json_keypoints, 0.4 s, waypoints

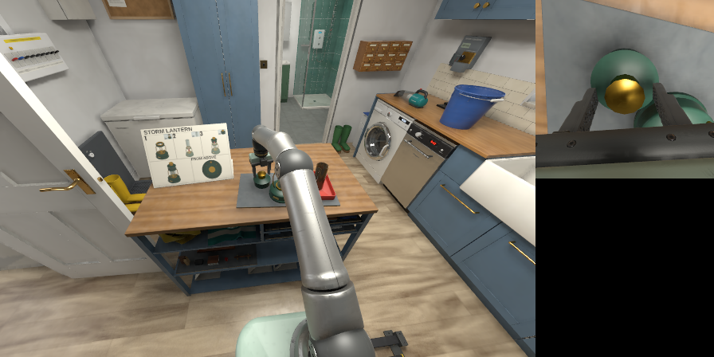R 725 97 79, 0 0 -100, 22 -98 0, 65. Camera 16 141 676, 74 -8 -66, -10 -99 0
{"arm": {"points": [725.3, 97.6, 199.3, 716.0, 138.9, 79.2, 734.8, 55.8, 79.3]}}

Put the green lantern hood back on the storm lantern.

{"arm": {"points": [724.9, 97.5, 195.2, 719.3, 123.1, 75.2, 730.9, 71.7, 75.2]}}
